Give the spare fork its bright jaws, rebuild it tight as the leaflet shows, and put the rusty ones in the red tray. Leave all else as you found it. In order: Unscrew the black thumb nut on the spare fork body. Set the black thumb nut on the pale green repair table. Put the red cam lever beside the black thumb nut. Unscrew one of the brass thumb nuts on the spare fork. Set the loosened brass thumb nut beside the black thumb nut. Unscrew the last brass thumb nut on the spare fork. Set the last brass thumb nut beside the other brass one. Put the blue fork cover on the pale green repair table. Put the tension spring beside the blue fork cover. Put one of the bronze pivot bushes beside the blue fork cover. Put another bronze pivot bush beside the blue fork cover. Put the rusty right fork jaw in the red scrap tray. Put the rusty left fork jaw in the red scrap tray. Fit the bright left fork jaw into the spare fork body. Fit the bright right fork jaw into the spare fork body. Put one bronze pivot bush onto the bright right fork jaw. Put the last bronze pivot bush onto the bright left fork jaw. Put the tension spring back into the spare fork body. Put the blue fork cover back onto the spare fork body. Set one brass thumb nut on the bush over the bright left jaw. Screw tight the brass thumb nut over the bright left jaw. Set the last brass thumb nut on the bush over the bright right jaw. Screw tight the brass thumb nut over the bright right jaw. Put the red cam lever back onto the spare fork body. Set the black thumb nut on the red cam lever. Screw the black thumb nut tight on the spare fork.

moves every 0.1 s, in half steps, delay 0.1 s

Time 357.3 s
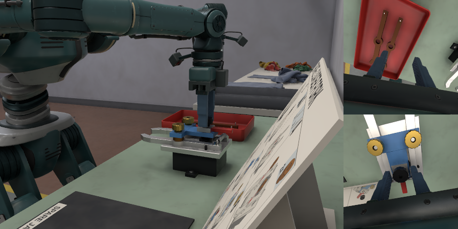C514 R519549421500600500530500596040e456490381 L532540486500600500470500404051e508485557

R500500500501382499500
R500500500500382500500
R500500500499382499500
R500500500501380499500
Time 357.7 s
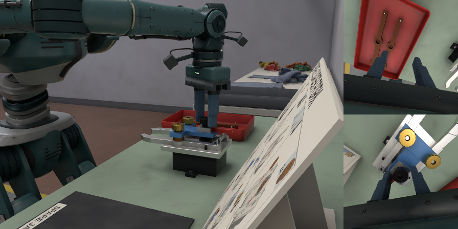C514 R519549420500600500444500583040e456490381 L532540486500600500470500404051e508485557

R501500499501382499500
R501500499500382500500
R500500500500382500500
R499500501500382500500
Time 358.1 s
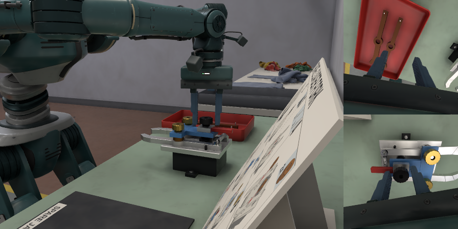C514 R519549420500600500400500508040e456491381 L532540486500600500470500404051e508485557

R500500500501382499500e501490499
R500500500501382499500
R500498500499382499500
R500500500500382500500
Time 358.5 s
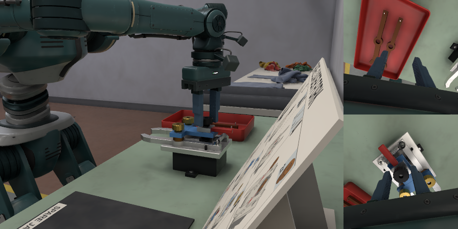C514 R519549420500600500431501428040e456489381 L532540486500600500470500404051e508485557

R500500500500382500500
R500502500500382500500
R500500500500390500500
R500500500500430500500
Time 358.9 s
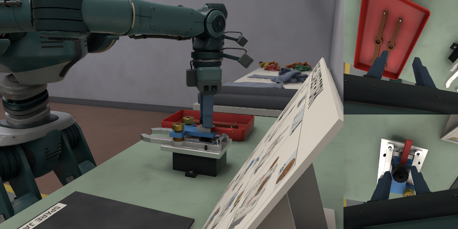C514 R519549420500600500512500401040e456490381 L532540486500600500470500404051e508485557

hold
hold
hold
R500500500500500500482
hold
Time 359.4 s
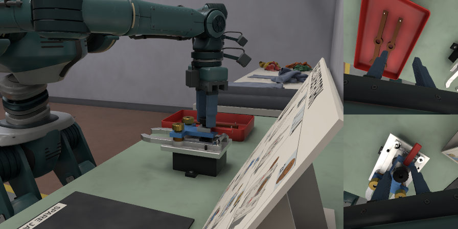C514 R519549420500600500532500405040e456490381 L532540486500600500470500404051e508485557

hold
hold
hold
hold
R500500500500528500490
